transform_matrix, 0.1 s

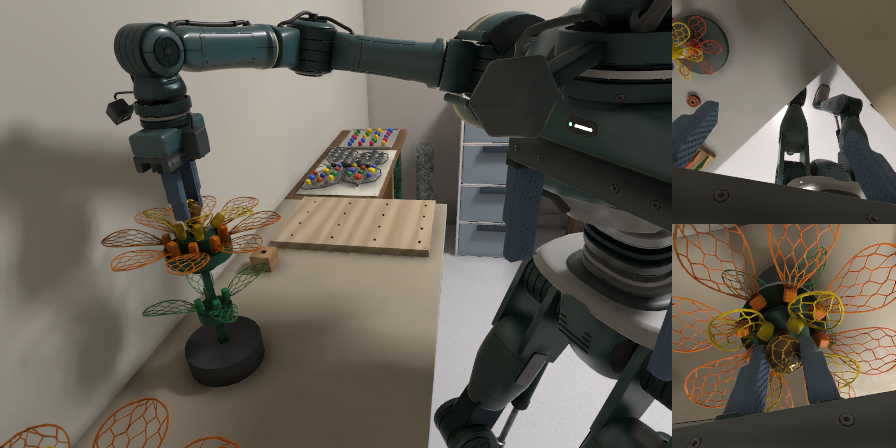R 569 -197 275, 2 -2 -100, -47 -88 1, 28. L 312 236 345, 0 0 -100, -1 -100 0, 110. Base. Camera 512 404 518, -23 -86 -46, -95 30 -9
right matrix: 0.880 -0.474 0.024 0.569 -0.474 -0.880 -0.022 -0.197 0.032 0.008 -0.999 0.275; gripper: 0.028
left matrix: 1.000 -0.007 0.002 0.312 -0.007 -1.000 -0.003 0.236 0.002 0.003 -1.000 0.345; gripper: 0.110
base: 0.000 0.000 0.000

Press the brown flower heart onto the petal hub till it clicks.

right matrix: 0.880 -0.474 0.026 0.569 -0.474 -0.880 -0.022 -0.196 0.034 0.007 -0.999 0.277; gripper: 0.018
